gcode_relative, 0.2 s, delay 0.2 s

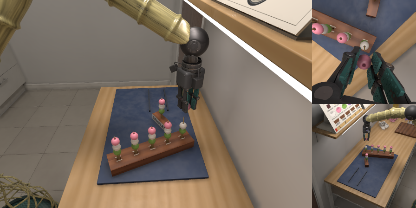R 424 -871 237, 0 -1 -100, 72 -69 1, 26. Base. Camera -141 -918 647, 77 23 -59, 29 -96 0

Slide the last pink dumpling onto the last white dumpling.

G91 G1 X2.2 Y2.5 Z-13.8 A0.0 B0.0 C0.0 S20.3
